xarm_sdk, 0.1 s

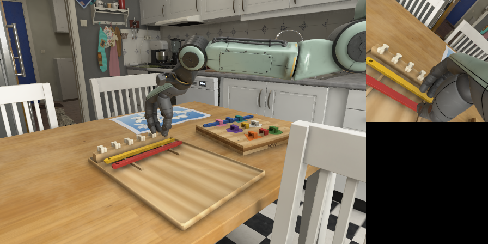R 699 -13 89, 4 -3 -100, 88 -47 5, 21, tips 19 36 148, 31 76 150, 8 76 150, -13 48 79. Camera 376 633 321, 34 -90 -28, -94 -35 -2
arm.set_servo_cartesian([698.9, -13.2, 89.0, 177.2, 0.2, 61.9])
arm.set_gripper_position(156)
arm.move_thumb(19.5, 36.0, 148.2)
arm.move_index(30.6, 76.1, 150.0)
arm.move_middle(8.5, 76.4, 150.2)
arm.move_ring(-13.2, 48.5, 79.5)

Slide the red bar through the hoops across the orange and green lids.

arm.set_servo_cartesian([724.3, 33.2, 88.0, 177.0, -0.1, 63.5])
arm.set_gripper_position(160)
arm.move_thumb(19.6, 35.4, 148.3)
arm.move_index(30.6, 76.7, 150.1)
arm.move_middle(8.4, 76.4, 150.1)
arm.move_ring(-13.2, 48.6, 79.6)
